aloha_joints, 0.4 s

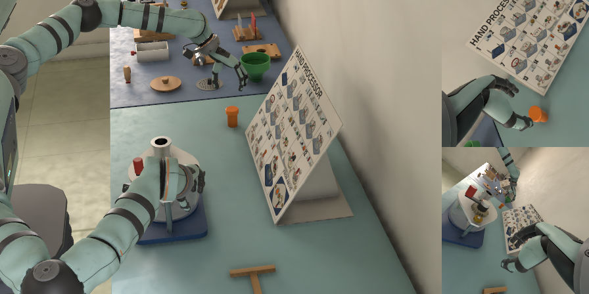R joints 62 76 -47 121 106 -50 9, 470 -138 208, 13 23 -97, 48 84 26, 36, tips 12 15 105, 20 63 105, 5 64 106. L joints 83 77 -88 63 133 -48 -10, 624 453 136, 0 -1 -100, -96 29 0, 55, tips 13 -5 105, 20 -73 105, 5 -73 105. Torso joints 237. Base. Camera 419 -1298 1082, 8 83 -55, 99 -12 -4
[1.453, 1.345, -1.543, 1.108, 2.316, -0.835, -0.177, 0.68, 0.013, -0.005, 0.105, 0.020, -0.073, 0.105, 0.005, -0.073, 0.105, 1.085, 1.326, -0.812, 2.105, 1.852, -0.870, 0.163, 0.45, 0.012, 0.015, 0.105, 0.020, 0.063, 0.105, 0.005, 0.064, 0.106, 0.237, 0.000, 0.000, 0.000]

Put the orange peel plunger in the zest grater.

[1.407, 1.299, -1.543, 1.050, 2.286, -0.779, -0.179, 0.68, 0.013, -0.005, 0.105, 0.020, -0.073, 0.105, 0.005, -0.073, 0.105, 1.085, 1.327, -0.811, 2.106, 1.853, -0.869, 0.162, 0.45, 0.012, 0.015, 0.105, 0.020, 0.063, 0.105, 0.005, 0.064, 0.105, 0.237, 0.000, 0.000, 0.000]
